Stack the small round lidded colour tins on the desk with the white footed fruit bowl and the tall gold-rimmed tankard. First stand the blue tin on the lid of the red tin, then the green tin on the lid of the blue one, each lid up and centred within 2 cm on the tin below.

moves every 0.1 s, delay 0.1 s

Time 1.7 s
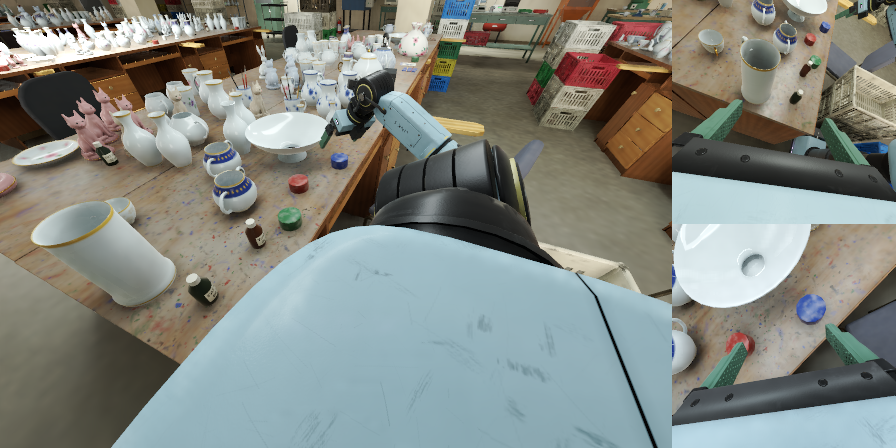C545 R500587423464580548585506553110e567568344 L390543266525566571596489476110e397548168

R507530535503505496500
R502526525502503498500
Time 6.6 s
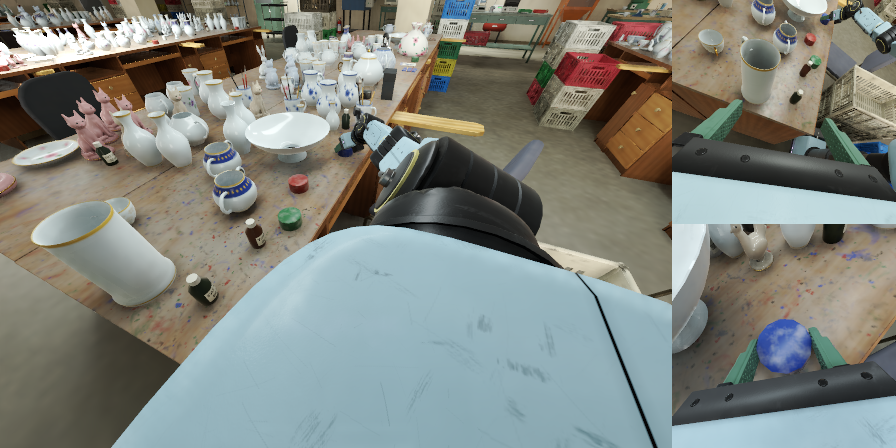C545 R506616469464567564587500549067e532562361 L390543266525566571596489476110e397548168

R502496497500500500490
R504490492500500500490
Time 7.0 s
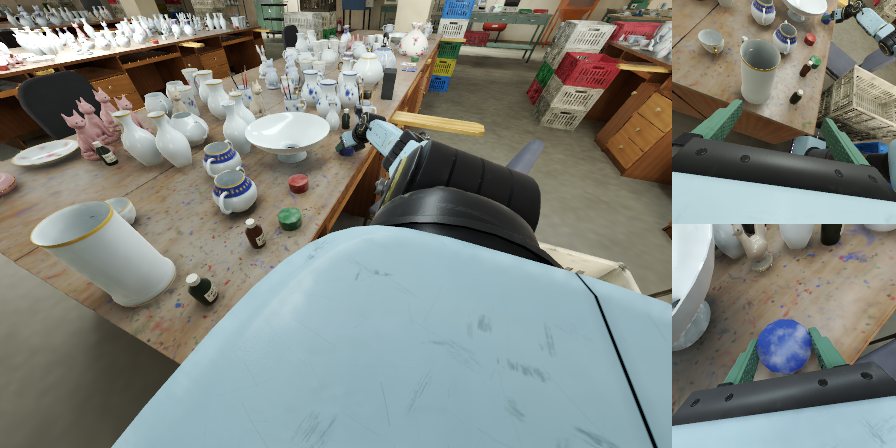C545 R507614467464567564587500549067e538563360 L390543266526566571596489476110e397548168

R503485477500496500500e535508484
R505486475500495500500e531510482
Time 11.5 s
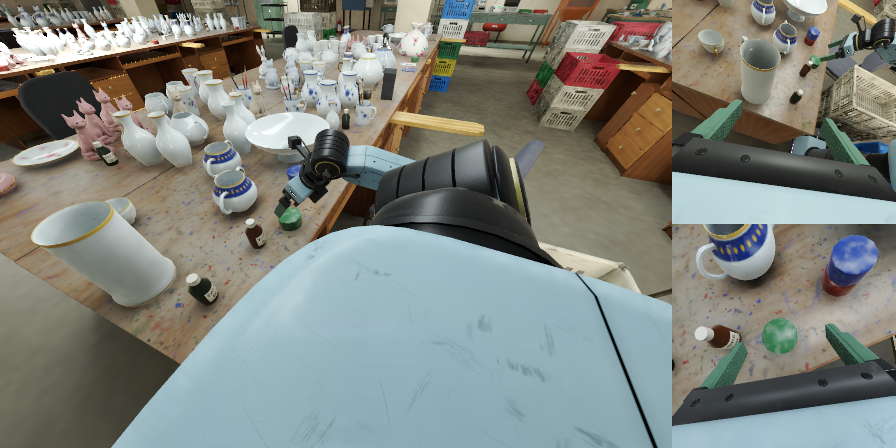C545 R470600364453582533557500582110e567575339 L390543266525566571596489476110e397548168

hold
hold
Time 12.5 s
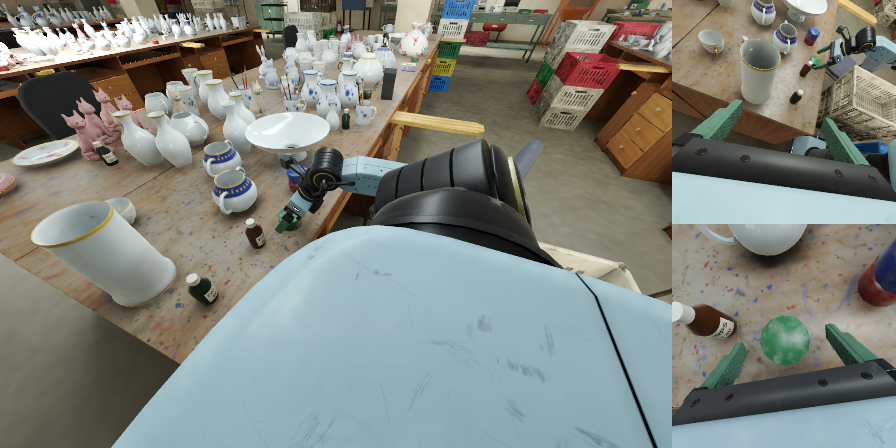C545 R465614365447583519533500594109e566573341 L390543266525566571596489476110e397548168

R497505501
hold
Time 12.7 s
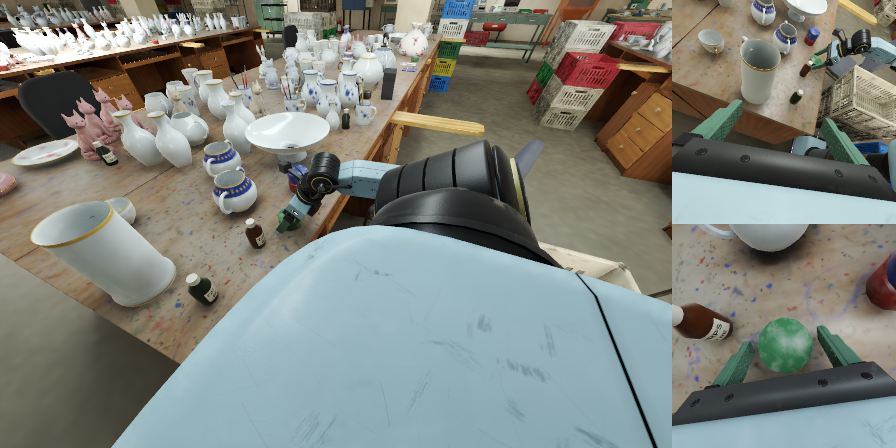C545 R463617365447583518532500595088e565573342 L390543266525566571596489476110e397548168

R500500500
hold
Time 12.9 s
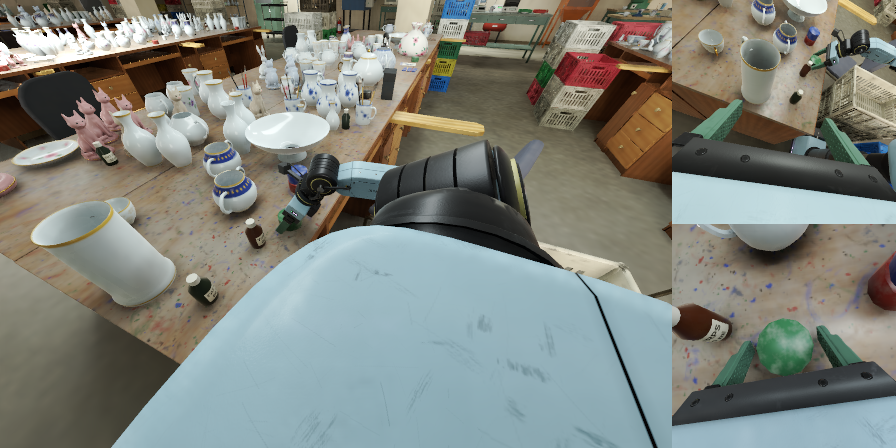C545 R463617365447583518533500595088e565573342 L390543266525566571596489476110e397548168

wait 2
R500500500500500500460
R500500500500500500460
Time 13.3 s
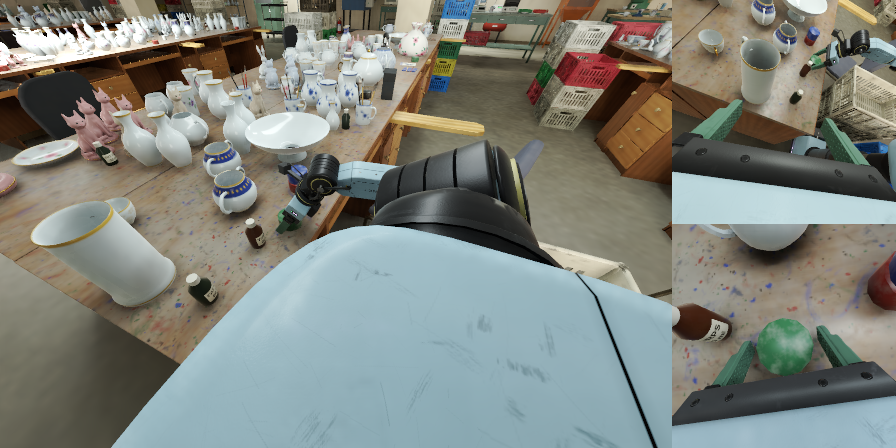C545 R463617365447583518533500595088e565574342 L390543266525566571596489476110e397548168

R500500500500500500460
R500500500500500500460
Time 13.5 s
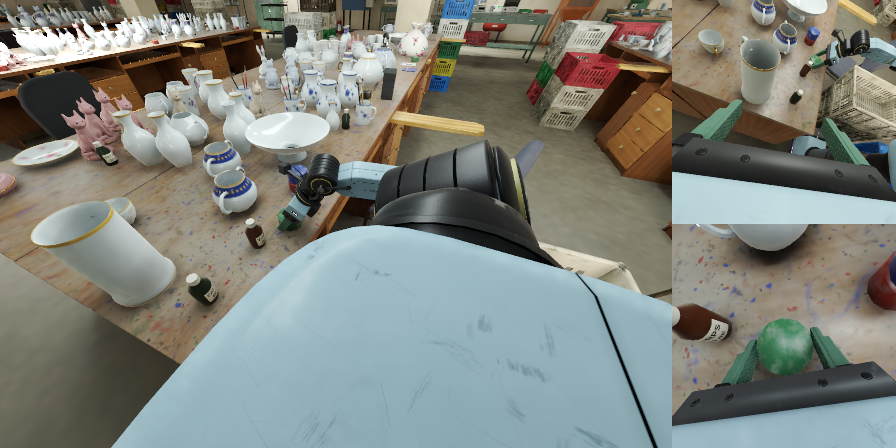C545 R463617365447583518533500595068e565574342 L390543266525566571596489476110e397548168

R500500500500500500490
R500500500500500500490
R500495501500501500490
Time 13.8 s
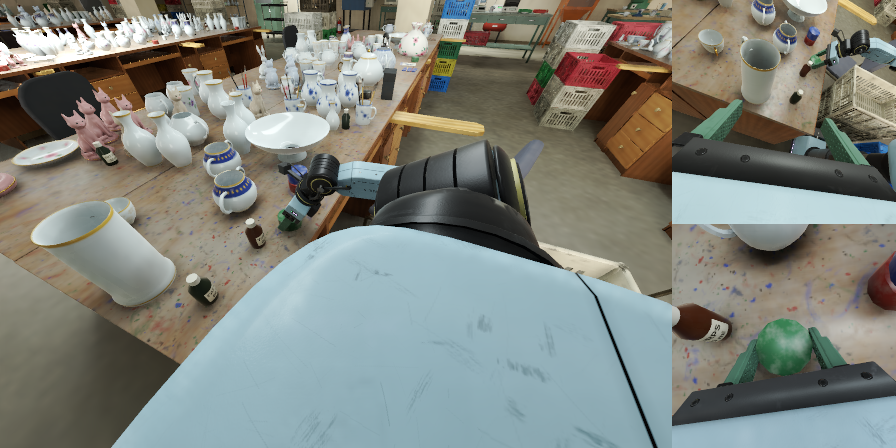C545 R463617365447583518533500595067e565574342 L390543266525566571596489476110e397548168

R501485502500503500500
R501475506500507500500
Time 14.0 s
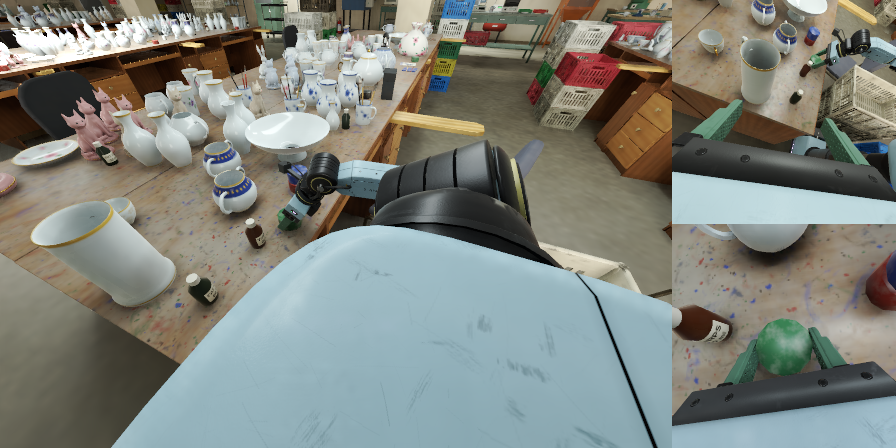C545 R463615365447583519534500594067e565573342 L390543266525566571596489476110e397548168

R502471510500513500500
R502472515500517500500
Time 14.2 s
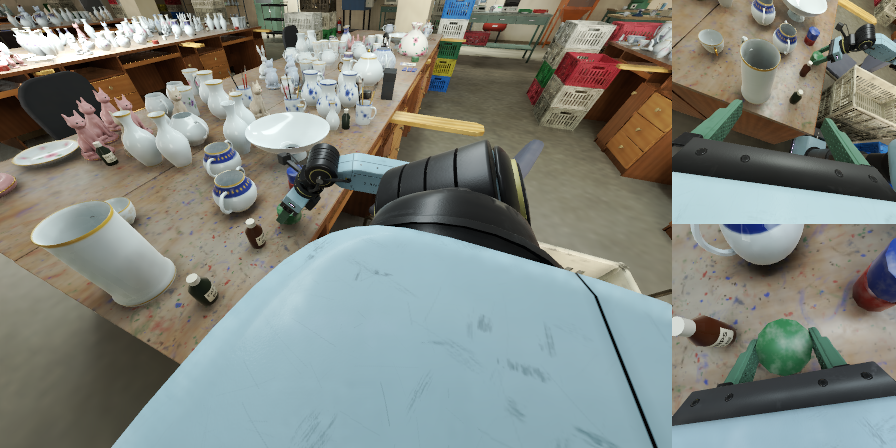C545 R463609367449583522540500592067e564573343 L390543266525566571596489476110e397548168

R502476518500518500500
R503479520500519500500
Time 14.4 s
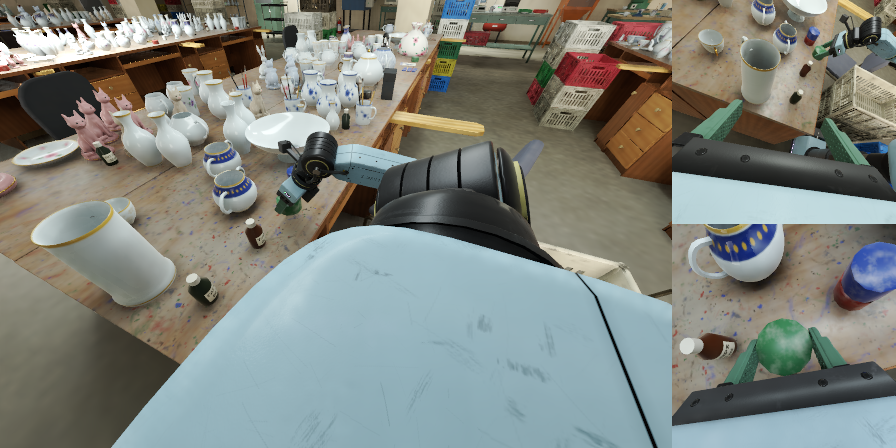C545 R464604370452583529552500586067e563572344 L390543266525566571596489476110e397548168

R504481521501519500500
R504484522501518501500e490491511
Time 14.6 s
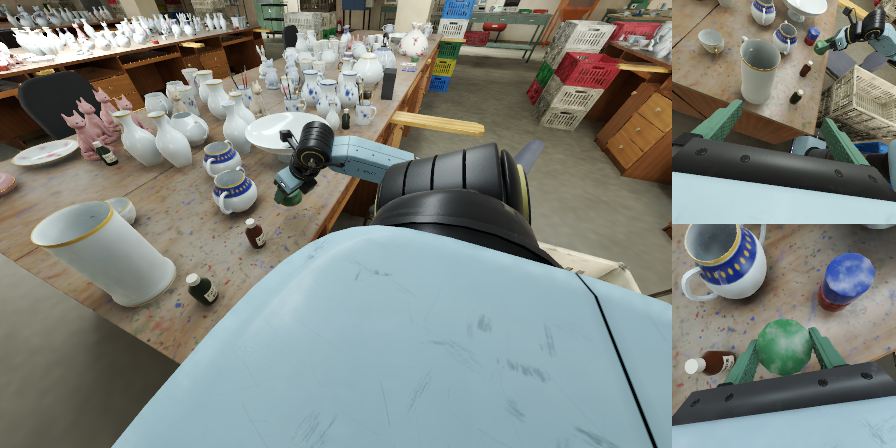C545 R464599375457583535563500577067e560572347 L390543266525566571596489476110e397548168

R504485523500518500500e489490512
R504486525500519500500e487490512
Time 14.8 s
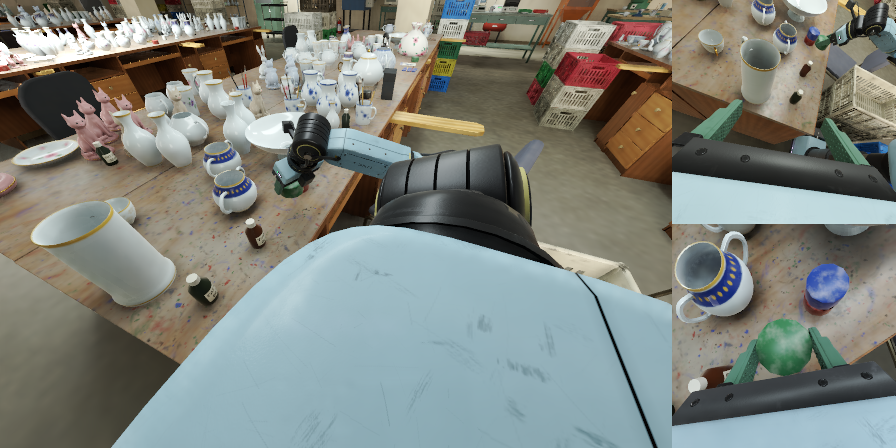C545 R465596380462583541573500568067e558570349 L390543266525566571596489476110e397548168

R504486527501519500500e487488513
R504489526500516500500
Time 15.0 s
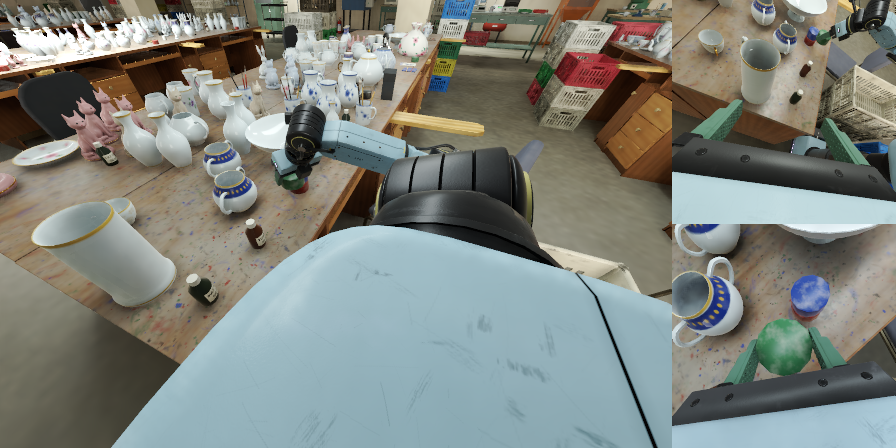C545 R466594385468583546582500557067e555568351 L390544266525566571596489476110e397548168

R503492524500513500500
R501495518500509500500
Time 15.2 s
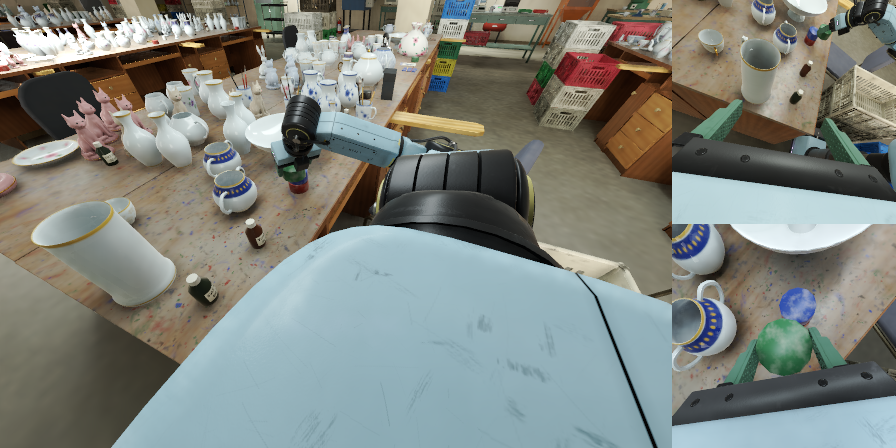C545 R467591391474583549588500547067e553565354 L390543266525566571596489476110e397548168

R500498508501504500500
hold
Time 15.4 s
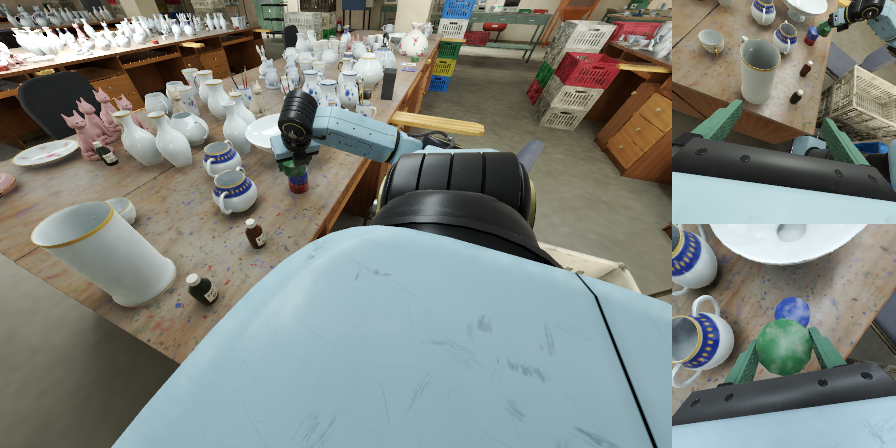C545 R467591394477583551591500542067e551563356 L390543266525566571596489476110e397548167

R501500499500500500500
hold
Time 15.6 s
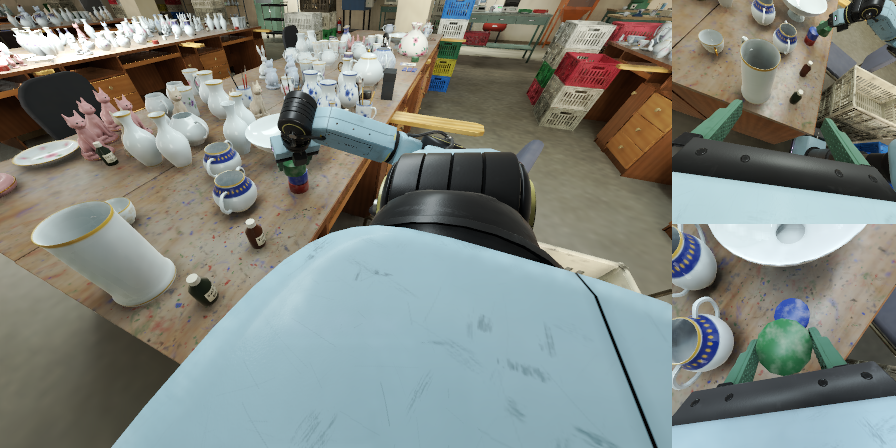C545 R467591394477583551591500542067e551563356 L390543266525566571596489476110e397548168

R500500500
R499501506
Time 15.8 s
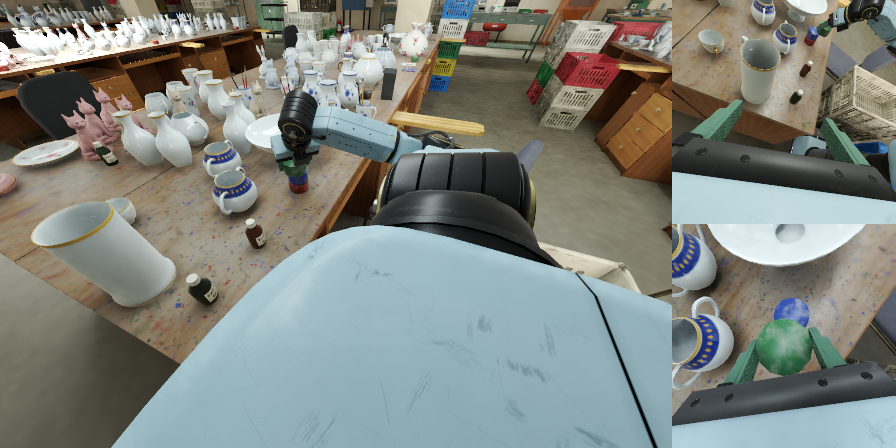C545 R467591394477583551591500542067e551563356 L390543266525566571596489476110e397548168

R498502516
R497507525
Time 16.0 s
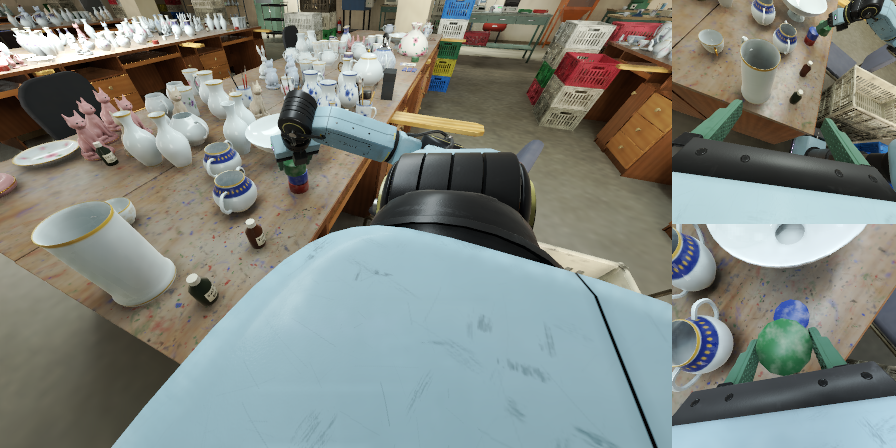C545 R467591396477583551591500542067e550563356 L390543266525566571596489476110e397548168

R496512531
R496514527
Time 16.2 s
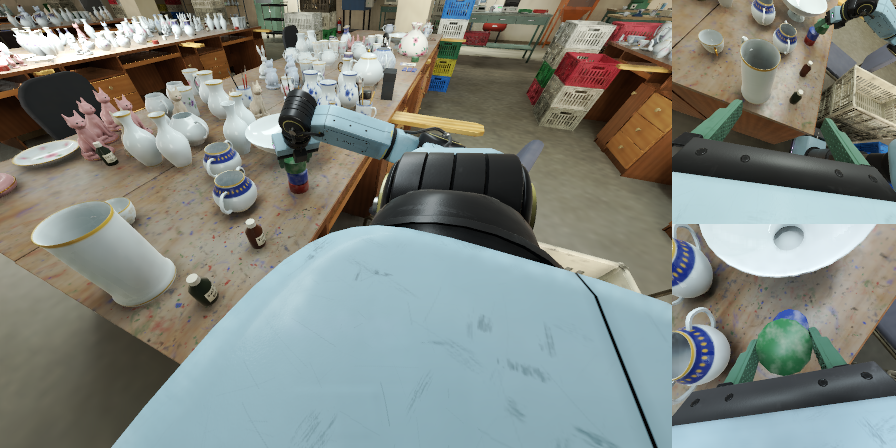C545 R466593402477583551591500542067e549562357 L390543266525566571596489476110e397548168

R497515517
R499513508
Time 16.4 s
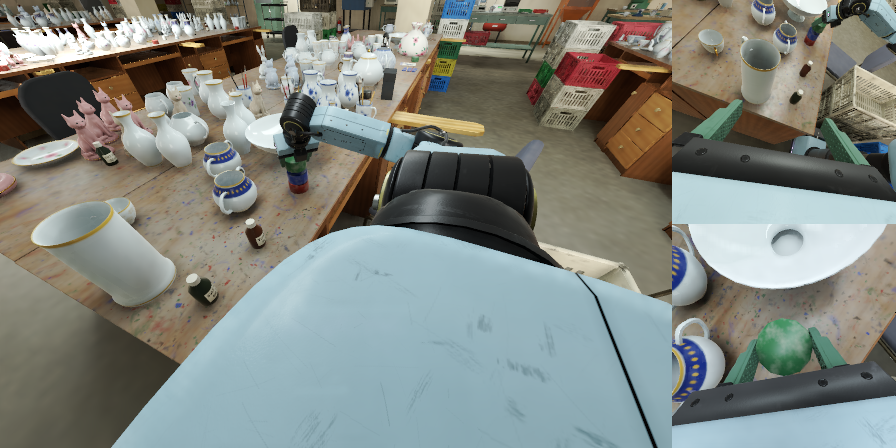C545 R465596408477583551591500542067e548561358 L390543266525566571596489476110e397548167

R500510503
R500505501
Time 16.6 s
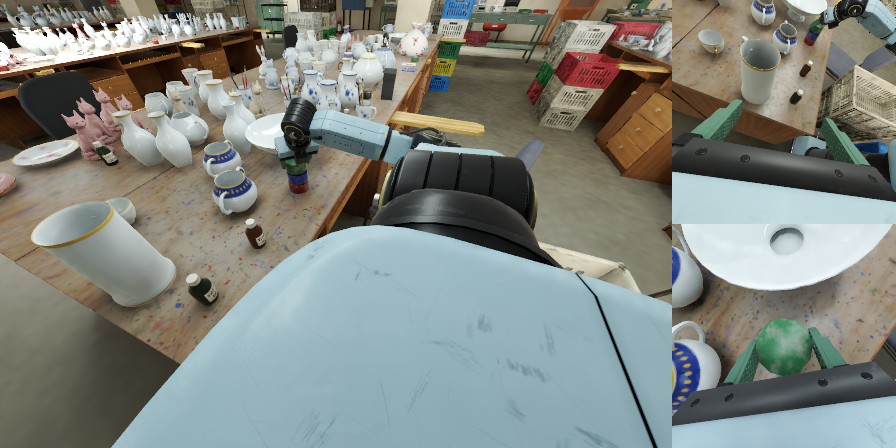C545 R465599409477583551591500542067e547562358 L390543266525566571596489476110e397548168

hold
R500501500
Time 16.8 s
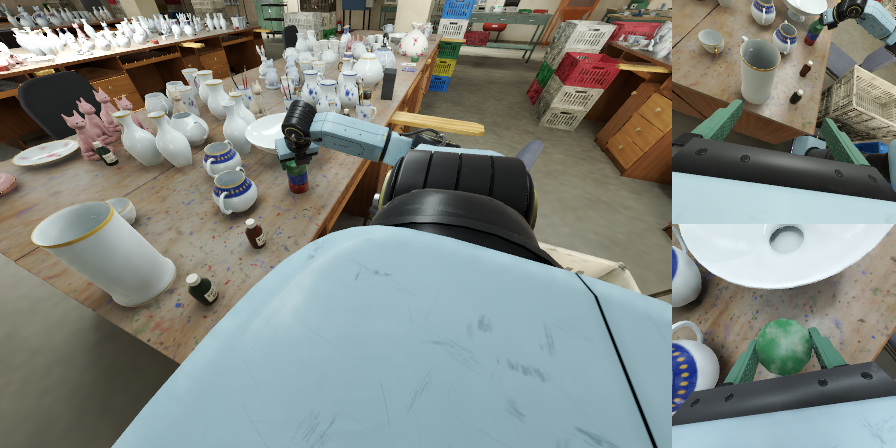C545 R465600409477583551591500542067e547563357 L390543266525566571596489476110e397548168

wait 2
R500501500500500500514
R500501500500500500513
hold
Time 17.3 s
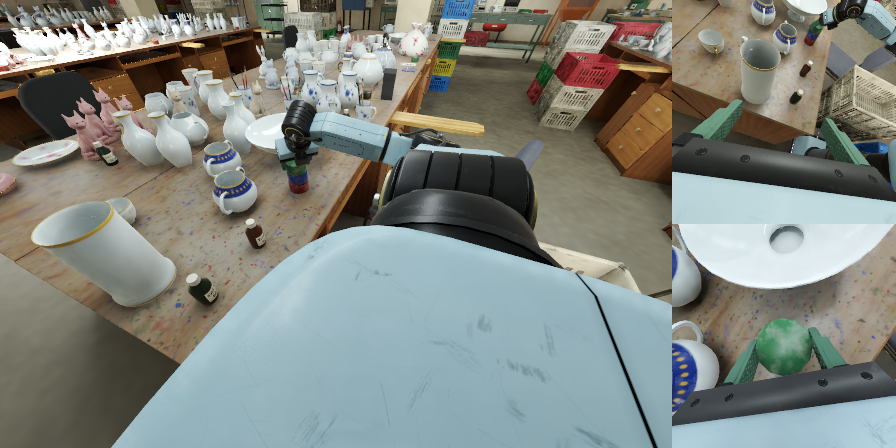C545 R465600409477583551591500542069e547563357 L390543266525566571596489476110e397548168

hold
R501494498500500500530
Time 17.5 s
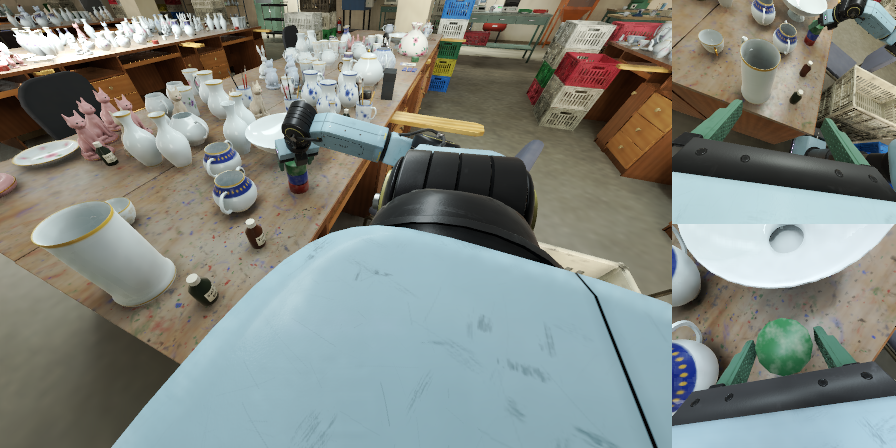C545 R465600409477583551591500542080e547563357 L390543266525566571596489476110e397548168

R503485493
R505475487
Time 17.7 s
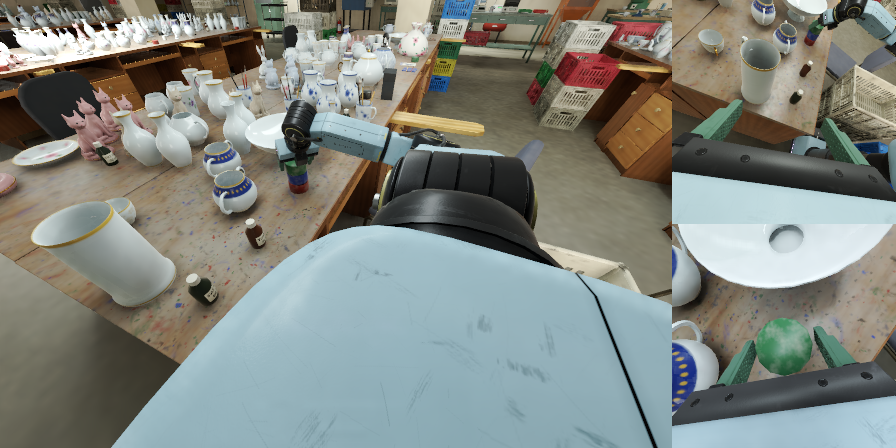C545 R465599409477583551591500542081e548563357 L390543266525566571596489476110e397548168

R507469484
R508466482
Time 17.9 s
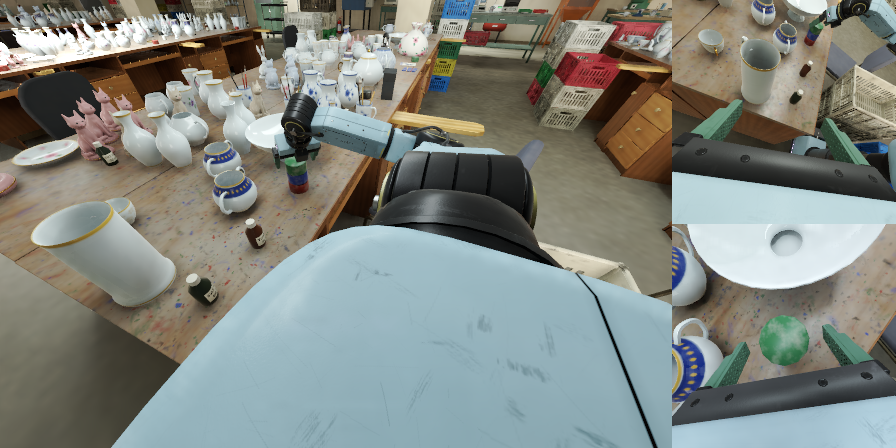C545 R466594406477583551591500542109e549561357 L390543266526566571596489476110e397548168

R509465480
R509468481
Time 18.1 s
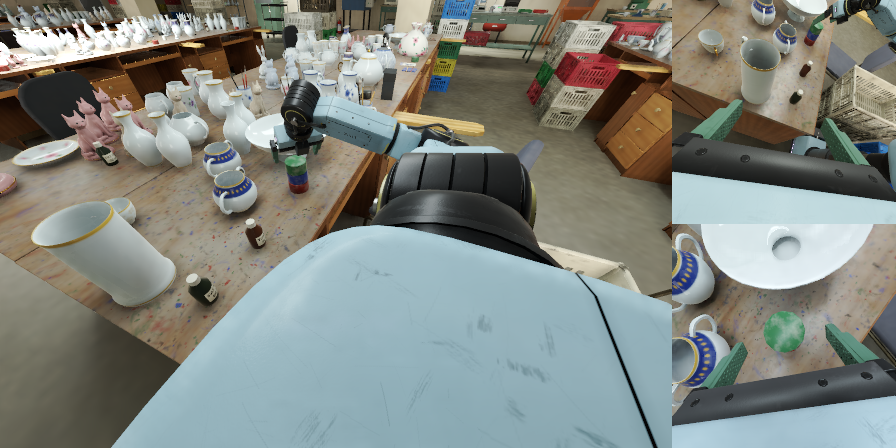C545 R468587402477583551591500542110e550560357 L390543266526566571596489476110e397548168

R507475484
R505484490
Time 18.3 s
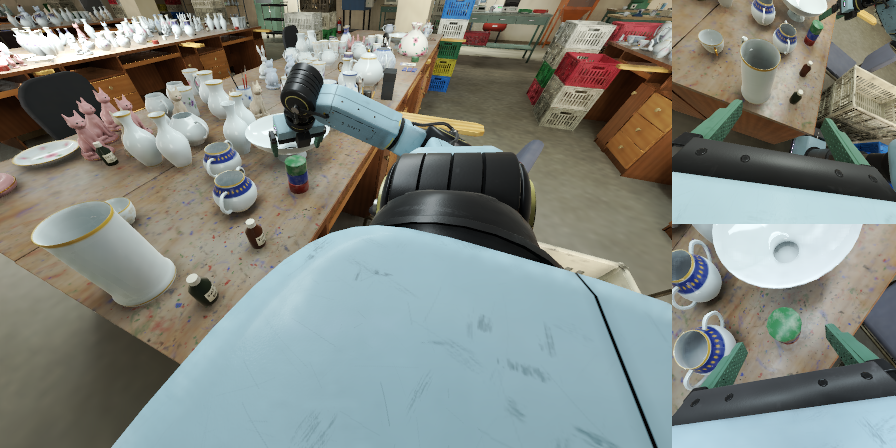C545 R470579398477583551591500542110e551560357 L390543266526566571596489476110e397548168

R502493496
hold
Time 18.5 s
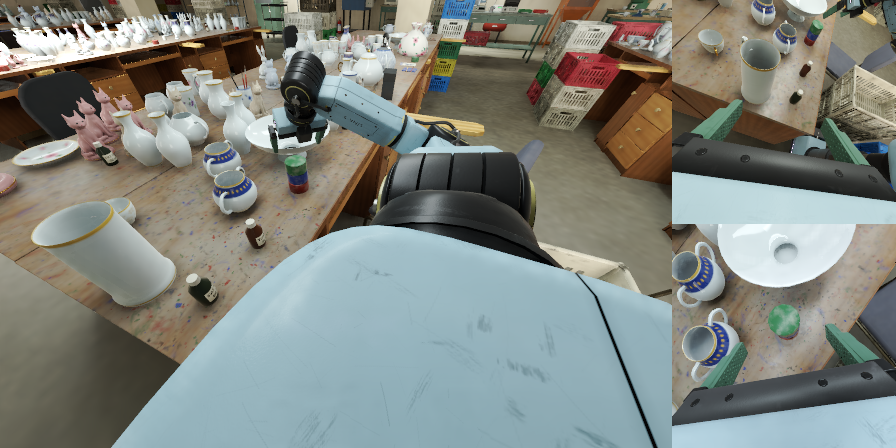C545 R471575396477583551591500542110e551559357 L390543266526566571596489476110e397548168

R500500500
hold
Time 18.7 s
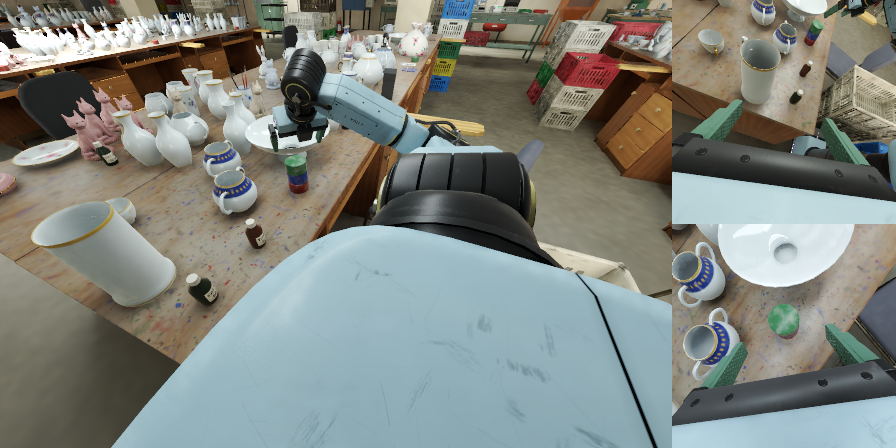C545 R471575396477583551591500542110e551559357 L390543266526566571596489476110e397548168

hold
hold
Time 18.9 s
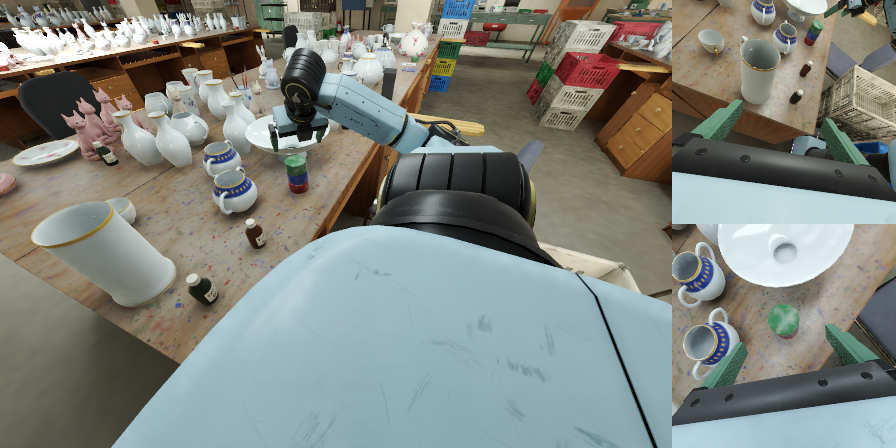C545 R471575395477583551591500542110e551559357 L390543266525566571596489476110e397548168

hold
hold
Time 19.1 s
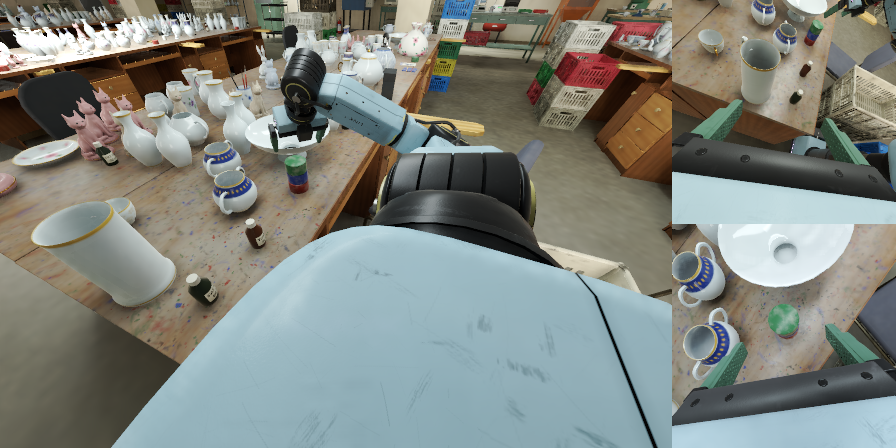C545 R471575395477583551591500542110e551559357 L390543266525566571596489476110e397548168

hold
hold
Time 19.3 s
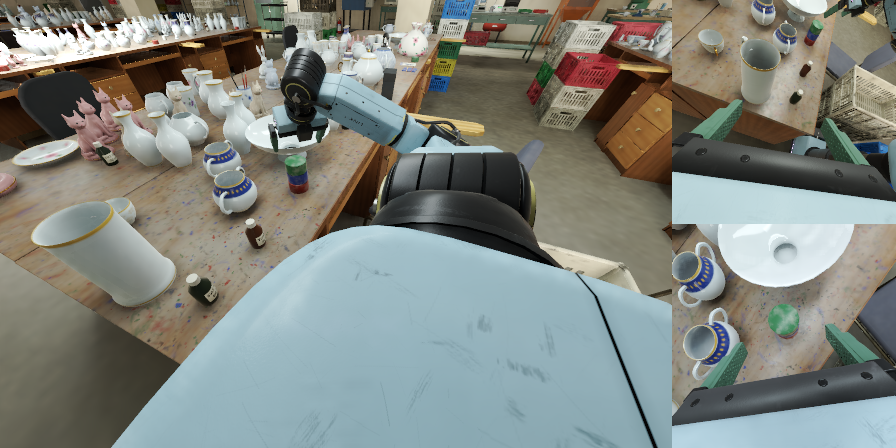C545 R471575395477583551591500542110e551559357 L390543266525566571596489476110e397548168

done
